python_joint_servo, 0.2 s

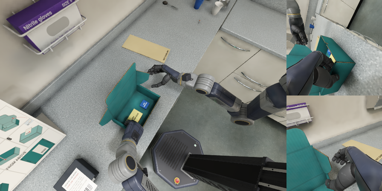R joints -45 -3 28 118 -14 -51 73, 508 -92 152, 55 56 -63, 78 -61 14, 56, tips 15 11 124, 22 80 125, 4 83 125, -12 84 122, -27 86 109. L joints 71 25 -73 103 60 -80 -92, 450 155 58, 47 -4 -88, 8 100 0, 3, tips 15 -37 124, 21 -56 125, 3 -54 125, -12 -52 121, -28 -52 109. Torso joints 670. Base. Camera 375 218 694, 19 -36 -91, -80 -59 6
right.servo_j([-0.785, -0.055, 0.484, 2.051, -0.240, -0.885, 1.268])
right.gripper.move(0.056)
right.move_thumb(0.015, 0.011, 0.124)
right.move_index(0.022, 0.080, 0.125)
right.move_middle(0.004, 0.083, 0.125)
right.move_ring(-0.012, 0.084, 0.122)
right.move_little(-0.027, 0.086, 0.109)
left.servo_j([1.237, 0.430, -1.281, 1.800, 1.048, -1.394, -1.598])
left.gripper.move(0.003)
left.move_thumb(0.015, -0.037, 0.124)
left.move_index(0.021, -0.056, 0.125)
left.move_middle(0.003, -0.054, 0.125)
left.move_ring(-0.012, -0.052, 0.121)
left.move_little(-0.028, -0.052, 0.109)
torso.move(0.670)
base.move(0.000, 0.000, 0.000)

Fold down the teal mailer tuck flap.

right.servo_j([-0.780, -0.053, 0.489, 2.053, -0.229, -0.886, 1.256])
right.gripper.move(0.058)
right.move_thumb(0.015, 0.010, 0.124)
right.move_index(0.022, 0.083, 0.125)
left.servo_j([1.238, 0.430, -1.280, 1.800, 1.051, -1.394, -1.601])
left.gripper.move(0.000)
left.move_thumb(0.013, -0.077, 0.102)
left.move_index(0.019, -0.030, 0.112)
left.move_middle(0.005, -0.040, 0.116)
left.move_ring(-0.011, -0.046, 0.118)
